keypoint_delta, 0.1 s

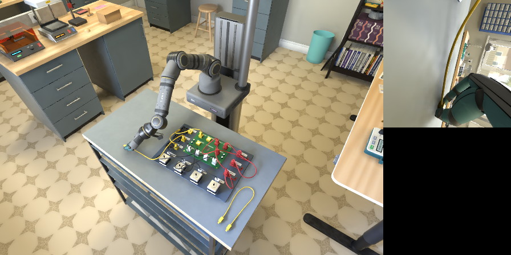R -364 889 713, -73 60 33, -41 0 -91, 2, tips 12 29 105, 13 50 106, 5 37 62. Base. Camera 1758, -4 73 68, 100 5 0

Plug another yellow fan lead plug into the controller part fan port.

R500501500498500496502500505t501509497i502488496m500500497 B500500500
